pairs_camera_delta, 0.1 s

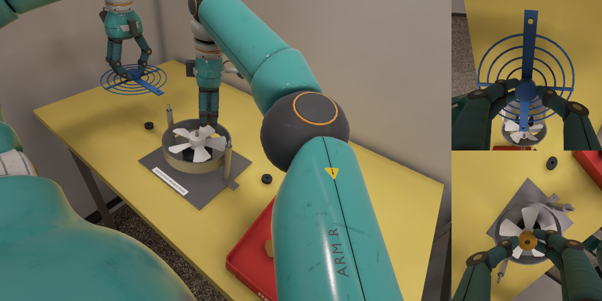R -42 -80 582, -6 73 68, 7 68 -73, 21, tips 0 -20 145, 12 18 146, -12 19 147. L -245 -210 654, -6 73 68, 64 -50 59, 26, tips 0 22 145, 12 -20 146, -12 -21 146. Base. Camera 488, 7 -73 -68

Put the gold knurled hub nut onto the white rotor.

R: position x=-24 y=+8 z=+6 rotation rx=+0.2 ry=-1.8 rz=-1.7 grip=-15 thumb thumb_x=+0 thumb_y=+19 thumb_z=-8 index index_x=+0 index_y=-14 index_z=-5 middle middle_x=+0 middle_y=-16 middle_z=-6 | L: position x=+0 y=+0 z=+0 grip=-15 thumb thumb_x=+0 thumb_y=-17 thumb_z=-6 index index_x=+0 index_y=+14 index_z=-5 middle middle_x=+0 middle_y=+16 middle_z=-5
